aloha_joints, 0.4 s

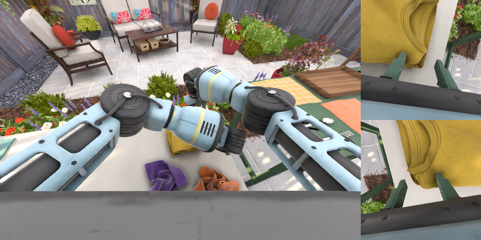R joints 101 -1 -99 36 -92 89 -159, 607 -96 858, -12 -18 -98, -30 94 -13, 60. L joints 106 -17 -114 79 -124 77 127, 458 -149 855, 54 4 -84, 28 -95 14, 60. Torso joints 452. Base. Head 0 52. Camera 162 0 1361, 62 0 -78, 0 -100 0
[1.850, -0.305, -1.990, 1.386, -2.159, 1.349, 2.223, 0.55, 1.769, -0.018, -1.727, 0.622, -1.614, 1.550, -2.781, 0.55, 0.452, 0.000, 0.000, 0.000, -0.001, 0.899]

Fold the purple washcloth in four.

[1.877, -0.285, -1.886, 1.423, -2.121, 1.479, 2.130, 0.52, 1.825, 0.042, -1.674, 0.722, -1.561, 1.598, -2.753, 0.52, 0.453, 0.000, 0.000, 0.000, 0.001, 0.898]
